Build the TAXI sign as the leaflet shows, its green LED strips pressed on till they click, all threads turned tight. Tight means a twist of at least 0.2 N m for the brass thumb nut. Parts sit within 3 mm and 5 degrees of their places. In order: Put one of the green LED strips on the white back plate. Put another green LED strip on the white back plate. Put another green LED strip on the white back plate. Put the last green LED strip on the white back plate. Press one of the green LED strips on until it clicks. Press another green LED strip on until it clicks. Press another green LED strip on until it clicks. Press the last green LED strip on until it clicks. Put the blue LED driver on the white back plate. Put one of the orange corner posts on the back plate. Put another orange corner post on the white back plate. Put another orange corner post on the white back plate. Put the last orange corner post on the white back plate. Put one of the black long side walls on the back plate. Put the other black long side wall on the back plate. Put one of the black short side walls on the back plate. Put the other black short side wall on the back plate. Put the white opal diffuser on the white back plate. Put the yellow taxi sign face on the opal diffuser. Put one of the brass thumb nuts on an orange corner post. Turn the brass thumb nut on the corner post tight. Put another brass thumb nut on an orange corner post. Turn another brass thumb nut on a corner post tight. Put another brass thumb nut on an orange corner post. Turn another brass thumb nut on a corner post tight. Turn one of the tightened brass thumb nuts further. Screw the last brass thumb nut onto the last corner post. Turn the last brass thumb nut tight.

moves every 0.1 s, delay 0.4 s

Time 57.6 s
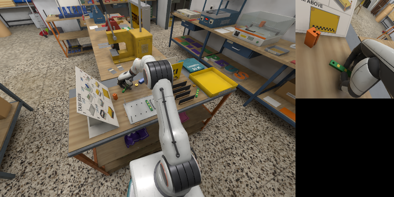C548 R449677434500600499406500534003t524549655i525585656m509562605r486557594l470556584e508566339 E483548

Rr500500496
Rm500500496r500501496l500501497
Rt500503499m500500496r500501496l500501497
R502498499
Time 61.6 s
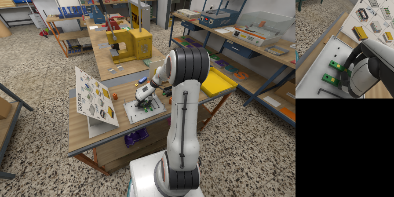C548 R490673381497600497407496465002t524551654i525583656m510564589r486561579l469559573e525545319 E483548

R500499499500498500500
R500500499500497500500
R499503500
R500505499
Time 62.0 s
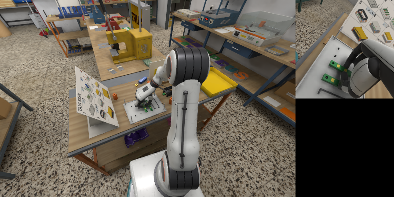C548 R490673381496600496407495465002t524550654i526583656m510564589r486561579l469559573e525545319 E483548

hold
R501504499
hold
hold
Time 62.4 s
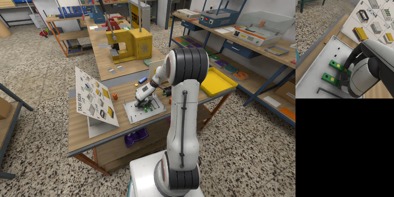C548 R490673381496600496407495462002t525551654i526583656m510564589r486561579l469559573e525546320 E483548

R500502499501499498500
R500500499503499494500
R499498498503500493500
R499496498503500495500
R500497499502500497500
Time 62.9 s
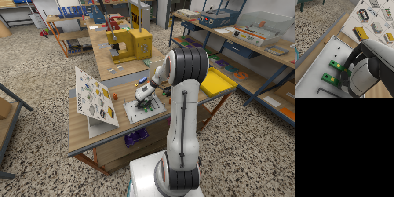C548 R490673381497600497407496462001t525551654i525583656m510564589r486561579l469559573e525546320 E483548

hold
hold
hold
R500499499500499500500
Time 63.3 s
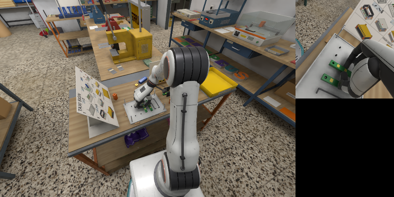C548 R490673381507600501408507462002t524550654i526583656m510564589r486561579l469559573e523544316 E483548

R500500499501498499500
R500501499
R500502499
R501503499
R501503499
